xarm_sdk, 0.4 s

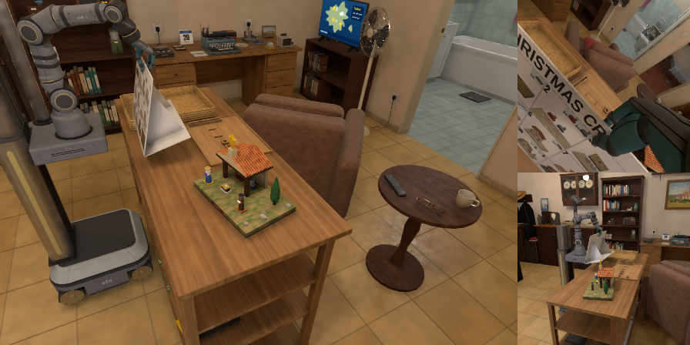R 376 -154 356, -23 1 -97, 97 0 -23, 0, tips 12 34 104, 17 44 105, 1 44 104. Base. Camera 207 -1450 752, 39 72 -58, 89 -45 4
arm.set_servo_cartesian([376.5, -153.5, 356.3, -166.9, -0.5, 89.8])
arm.set_gripper_position(0)
arm.move_thumb(12.2, 34.4, 103.8)
arm.move_index(17.4, 43.8, 105.4)
arm.move_middle(1.1, 43.5, 104.3)
base.move(0.0, 0.0, 0.0)

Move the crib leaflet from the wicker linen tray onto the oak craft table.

arm.set_servo_cartesian([375.8, -201.1, 305.1, -166.9, 0.0, 89.1])
arm.set_gripper_position(1)
arm.move_thumb(14.5, 63.6, 87.7)
arm.move_index(15.7, 22.3, 93.2)
arm.move_middle(3.8, 34.3, 99.3)
base.move(0.0, 0.1, 0.0)
